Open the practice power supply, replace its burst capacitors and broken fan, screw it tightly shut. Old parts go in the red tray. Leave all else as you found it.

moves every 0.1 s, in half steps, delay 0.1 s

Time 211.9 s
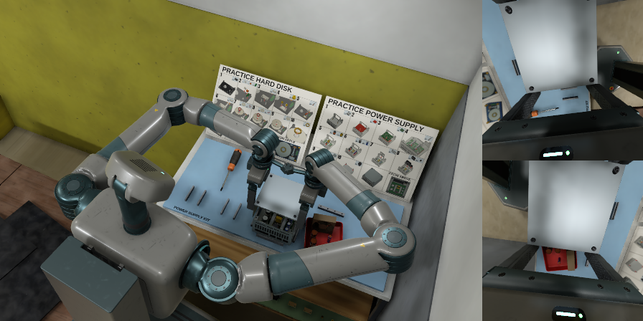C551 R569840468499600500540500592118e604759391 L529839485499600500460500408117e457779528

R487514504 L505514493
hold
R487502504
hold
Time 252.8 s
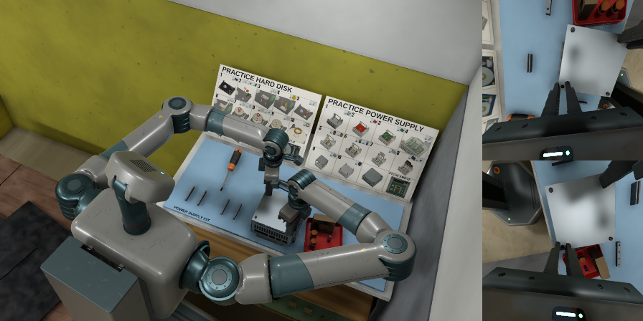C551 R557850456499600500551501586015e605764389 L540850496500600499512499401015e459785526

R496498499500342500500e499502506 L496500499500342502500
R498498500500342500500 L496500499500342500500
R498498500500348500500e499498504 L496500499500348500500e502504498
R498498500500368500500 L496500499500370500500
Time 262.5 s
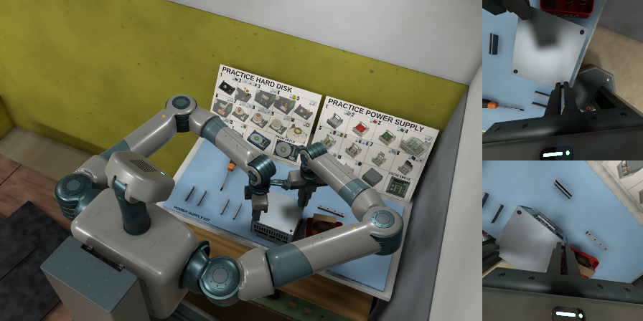C551 R569850484500600500600500494008e602765407 L527850469500600500485500401008e463780524

R496498499500658500500e497492506 L498498498498658500500
R496498499500658500500 L498498498498658498500
R496498499500658500500e494488509 L498498498498658498500
R496500499500658500500 L498498498498658498500
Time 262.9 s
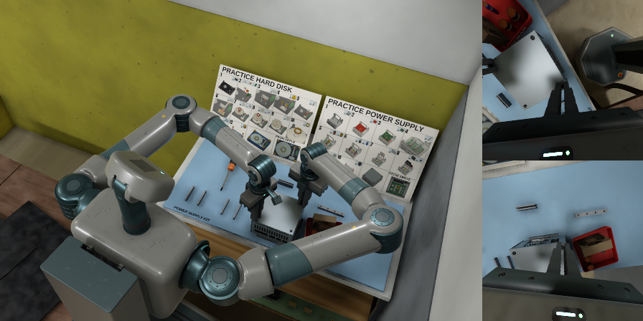C551 R569850484500600500562500421008e601763407 L527850469500600500416500445008e463781524

R496500499500658500500 L498498498498658500500e500500502
R496500499500658500500 L498498498498658500500
R496500499500658500500e497492506 L498498498498658500500
R496500499500646500500 L498500498498646500500
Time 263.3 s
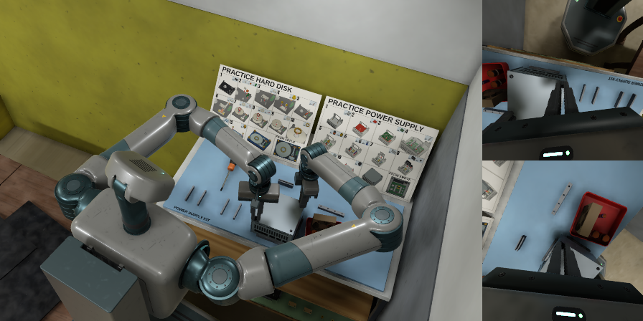C551 R569850484500600500482500402008e601762408 L527850469500600500404500527008e463781524

R496500499500624500500 L498500498498622500500
R496500499500576500500
R496500499500518500500e497496508 L498500500500518500500
R496500499500456500510 L498500500500456500510
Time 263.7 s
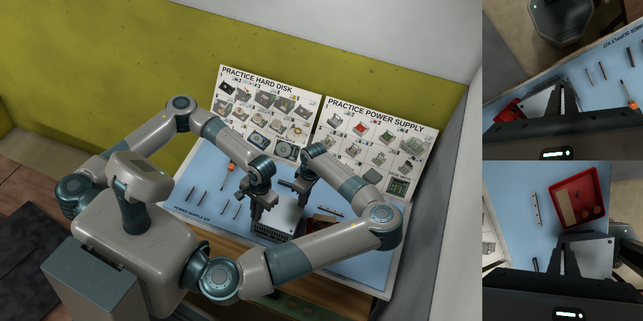C551 R569850484500600500437500423008e601761408 L528850469500600500428500570008e463781524

R496500499500402500507 L498498500500404500507e502498500
R496500499500368500500 L496498499500370500500
R498500500500350500500 L496498499500352500500
R498500498502344500500e502514498 L496498501500344500500
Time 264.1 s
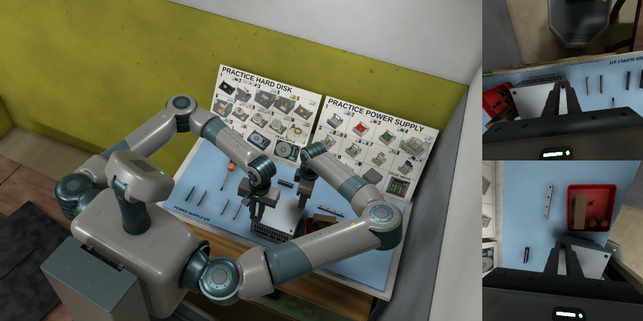C551 R569850484500600499490499401015e601762408 L528850469500600500402500519015e463781524

R496500497500342500500 L498498500500342500500
R496498497500342500500 L498498500500342500500e502500500
R496498499500342500500 L498498500500342500500
R498498498500342500500 L498498500500342500500
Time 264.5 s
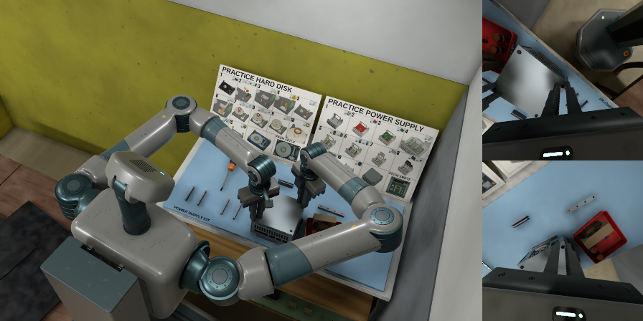C551 R569850484500600500568500426015e601763408 L528850469500600500421500439015e463781524

R498498498500342500500e502512500 L496498497500342500500e500500500
R498498500500342500500 L496498497500342500500
R496498499500342500500e499506504 L496498499500344500500
R496498501500342500500 L498498500500344500500
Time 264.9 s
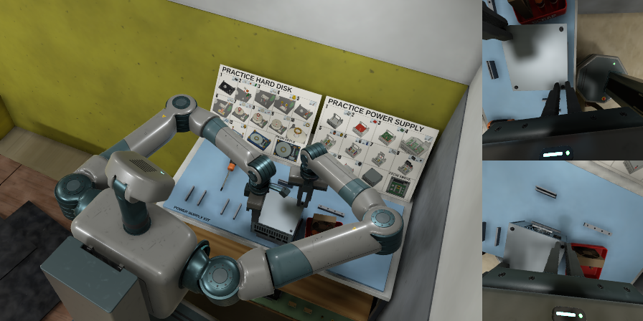C551 R569850483500600500600500502015e602765407 L528850469500600500493500400015e463781524

R496498501500342500500 L498498500500344500500e502500500
R498498500500342500500 L498498500500342500500
R498498500500342500500 L496500499500342500500
R498500498500342500500e502510498 L496500499500342500500e502500502
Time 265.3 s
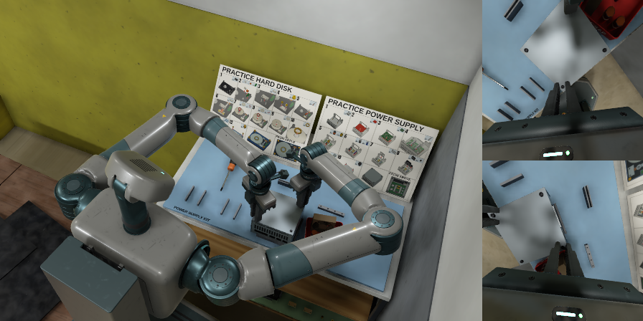C551 R569850484500600499564501577015e602766407 L528850469500600500570500429015e463781524

R498498500500344500500 L496498499500342500500
R496498499500344500500 L498498500500342500500
R496498499500358500500e500504502 L498498500500358500500
R498498500500380500500 L498498500500380500500
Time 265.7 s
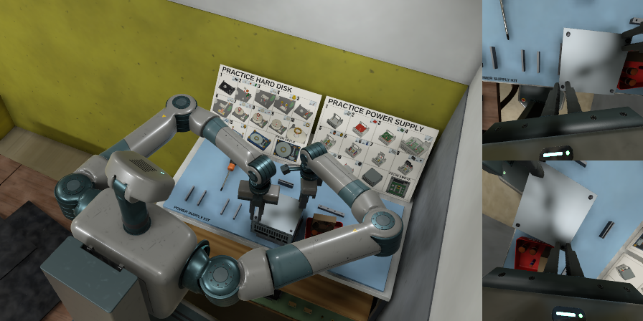C551 R569850484500600499487501599015e602768407 L528850469500600500600500505015e463781524

R498498498500430500500 L498498498500432500500
R496498499500488500485 L496498499500490500485
R496498499500552500500 L496498499500552500500e500496500
R498498500500602500500 L496498499498602500500
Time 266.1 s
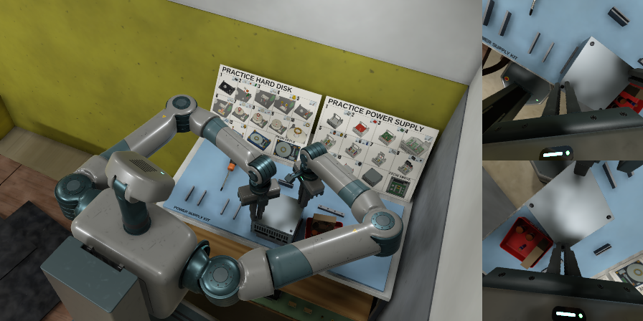C551 R569850484500600500466500594008e602768407 L527850469500600500597501525008e463781524

R496498499500634500500e500496500 L498498500498632498500
R498498500500648500500 L498498500498648498500
R498498500500654500500e497492506 L498498500500654498500
R496498499500656500500 L498498500500656498500
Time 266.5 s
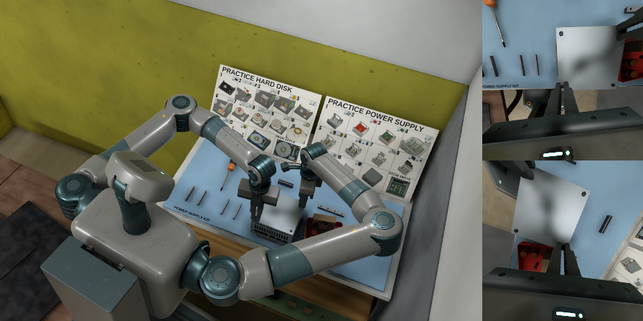C551 R569850484500600500539500592008e602767407 L527850469500600499588500453008e463781524

R496498499500658500500 L498498500500658498500
R496498497500658500500e497492506 L498498500500658498500e500500500
R496498497500658500500 L498498500500658498500
R496498497500658500500 L498498500500658500500
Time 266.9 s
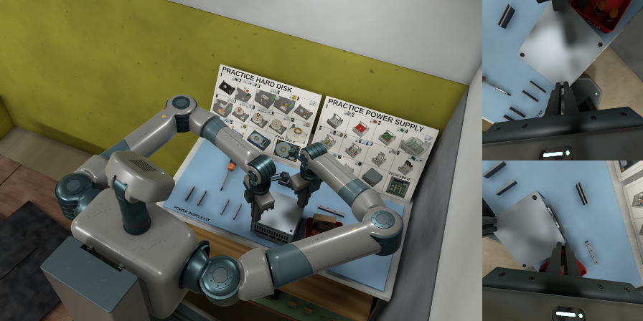C551 R569850484500600500595500532008e602765407 L528850469500600500523500403008e463781524

R496498497500658500500e497492504 L498498500500658500500
R496498497500658500500 L498498500500658500500
R496498499500658500500 L498498500498658500500
R496498499500658500500e497492506 L498498500498658500500e500500500
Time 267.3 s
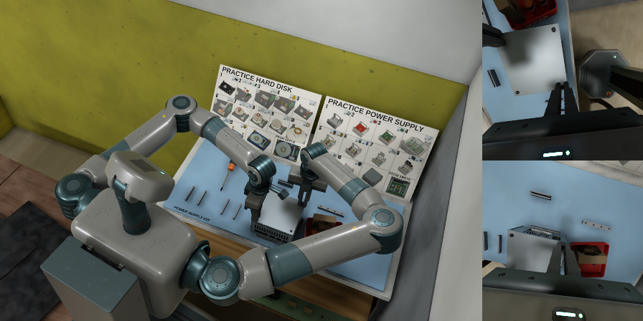C551 R569850484500600500587500450008e602764407 L527850469500600500442500418008e463781524

R496500499500658500500 L498498500498658500500
R496500499500658500500e494488509 L498498500500658498500
R496500499500658500500 L498498500500658498500
R496500499500658500500 L498498500498658498500
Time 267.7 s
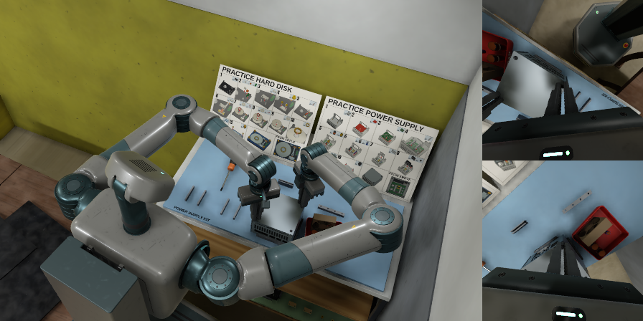C551 R569850484500600500520500402008e601762408 L527850469500600500401500489008e463781524

R496500499500658500500e497492506 L498500500498658500500e500502500
R496500499500642500500 L498500500498640500500
R496500499500618500500 L498500500500618500500
R496500499500580500500 L498500500500580500500
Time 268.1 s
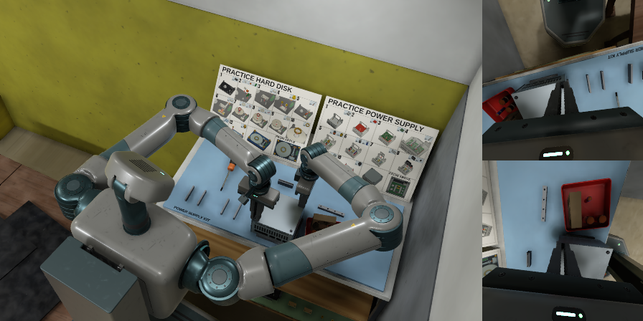C551 R569850484500600500445500416008e601761408 L527850469500600500421500562008e463781524

L498500500500546500500
R496500499500520500500
hold
hold
